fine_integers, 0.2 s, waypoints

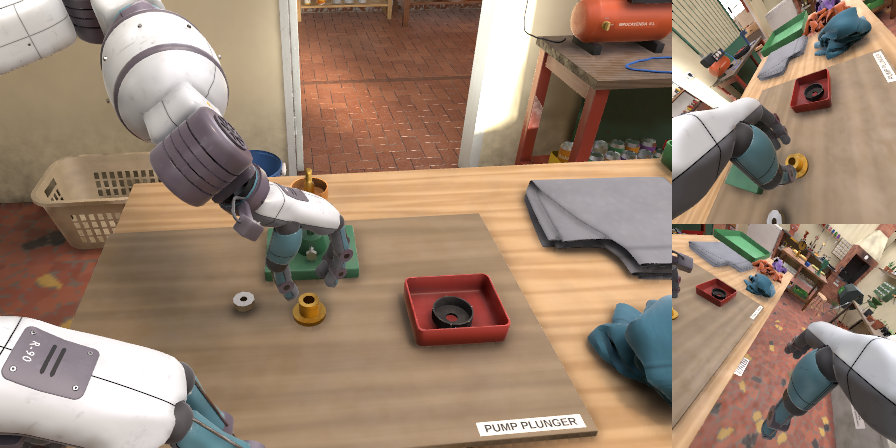R 684 -201 217, 0 0 -100, 100 0 0, 119, tips 21 -14 152, 30 130 154, 6 130 155. L 793 161 82, 0 1 -100, -84 -55 0, 39, tips 21 -28 153, 33 -87 154, 9 -88 154. Camera 812 -402 581, 3 81 -58, 100 -3 0
68401,-20124,21659,22212,22211,18,11900,2127,-1355,15192,2995,12958,15361,573,13026,15452,79283,16110,8248,-27586,14925,17,3913,2133,-2831,15312,3338,-8748,15437,887,-8819,15445

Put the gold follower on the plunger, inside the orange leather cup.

68407,-20119,21655,22213,22212,18,11900,2125,-1353,15192,2996,12954,15362,572,13023,15453,79305,16260,6646,-27590,14924,10,3635,2133,-3181,15262,3340,-8674,15438,887,-8619,15395
